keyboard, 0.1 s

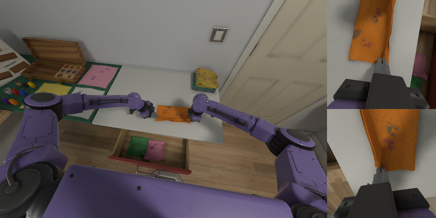R 186 692 364, 1 100 8, 11 -8 99, 2. L -52 692 388, 51 86 2, -11 9 -99, 2. Base. Head 9 57. Camera 1520, 0 84 54, 100 0 0

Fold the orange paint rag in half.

R> z2 L> s2 q1 z3
